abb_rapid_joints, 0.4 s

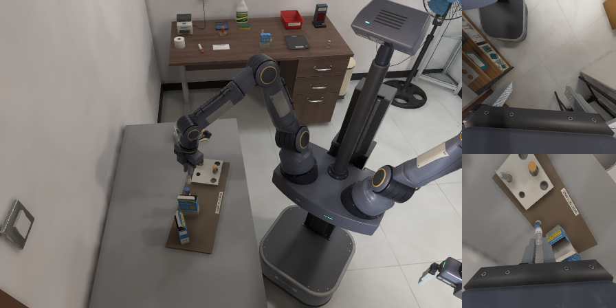R joints 4 14 -28 94 -15 58 -19, 411 -459 1004, 7 -8 -99, 9 99 -7, 13. L joints 21 4 0 90 -19 79 -18, 376 422 1088, 0 0 -100, 0 100 0, 110. Torso joints 508. Base. Camera 936 131 1930, -55 -40 -73, -59 81 0
T_ROB_R: MoveAbsJ [4.1,14.1,-27.5,94.0,-14.7,57.9,-19.4], vmax, fine, tool0;
T_ROB_R: g_MoveTo 13.2;
T_ROB_L: MoveAbsJ [20.8,4.4,-0.1,90.0,-19.1,78.8,-18.3], vmax, fine, tool0;
T_ROB_L: g_MoveTo 110.0;
Set_torso [508.4];
Set_base [0.0,0.0,0.0];

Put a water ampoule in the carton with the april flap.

T_ROB_R: MoveAbsJ [4.1,16.8,-19.5,84.6,-14.4,63.9,-46.4], vmax, fine, tool0;
T_ROB_R: g_MoveTo 9.5;
Set_base [0.0,0.1,0.0];
